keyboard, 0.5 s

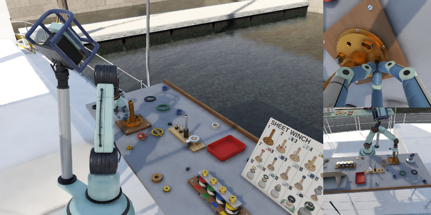R -271 881 1483, 22 97 11, -86 14 49, 5, tips 0 -10 147, 9 5 147, -9 5 146. Base. Camera 941, -2 49 87, 100 5 0

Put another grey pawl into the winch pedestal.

> d2 f5 s2 x5
